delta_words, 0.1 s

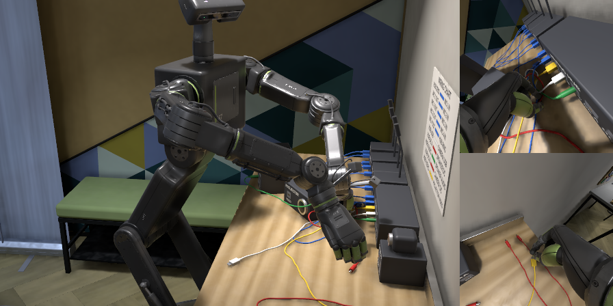R 285 645 1047, 29 94 18, 34 8 -94, 0, tips 10 46 123, 21 48 123, 7 44 68, -10 41 61, -22 40 55. L 364 768 1479, 15 99 5, -21 8 -98, 1, tips 15 -35 125, 16 -58 125, 6 -43 74, -10 -40 66, -21 -39 60. Base. Camera 794, 0 35 94, 100 0 0

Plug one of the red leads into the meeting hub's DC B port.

R right 0t502501501i500500500m499500501r500500500l500500500 L right 1 down 8 away 3 tipnear 2 tipleft 1 open 1t500500500i500499500m500500500r500500500l500500500 B500500500
